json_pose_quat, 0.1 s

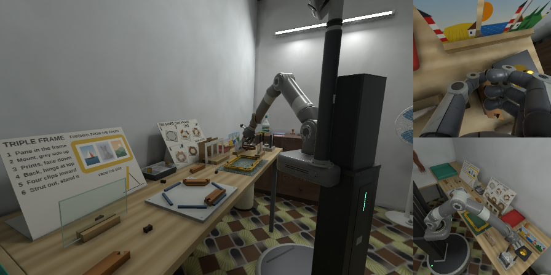R 790 -159 40, 55 1 -84, 20 -97 12, 0, tips 0 1 176, 30 14 132, 0 14 133, -30 14 132. Base. Camera -488 917 361, 86 -48 -16, -49 -87 0
{"arm": {"position": [0.790, -0.159, 0.040], "rotation": [0.031, 0.951, 0.114, 0.285], "gripper": 0.000, "thumb": [0.000, 0.001, 0.176], "index": [0.030, 0.014, 0.132], "middle": [0.000, 0.014, 0.133], "ring": [-0.030, 0.014, 0.132]}, "base": [0.000, 0.000, 0.000]}

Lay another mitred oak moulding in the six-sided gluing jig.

{"arm": {"position": [0.783, -0.154, 0.039], "rotation": [0.014, 0.945, 0.168, 0.282], "thumb": [0.000, 0.000, 0.176], "index": [0.030, 0.014, 0.133]}}
